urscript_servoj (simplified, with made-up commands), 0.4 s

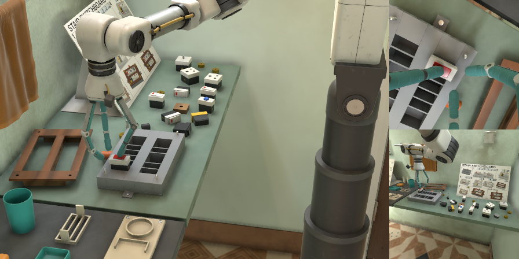R joints 53 22 -76 97 56 -92 72, 530 -15 77, 0 0 -100, 100 -3 0, 35, tips 0 -24 199, 21 12 199, -21 12 199. Torso joints 519. Base. Camera 88 1057 779, 19 -85 -49, -98 -21 -1
servoj([0.9219, 0.3810, -1.3266, 1.6912, 0.9747, -1.6106, 1.2494])
rq_move(203)
set_thumb([0.000, -0.024, 0.199])
set_index([0.021, 0.012, 0.199])
set_middle([-0.021, 0.012, 0.199])
set_torso([0.519])
set_base([0.000, 0.000, 0.0000])

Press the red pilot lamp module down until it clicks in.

servoj([0.8985, 0.3683, -1.3443, 1.6441, 0.9470, -1.5679, 1.2302])
rq_move(202)
set_middle([-0.022, 0.012, 0.199])
set_base([0.000, 0.000, 0.0001])
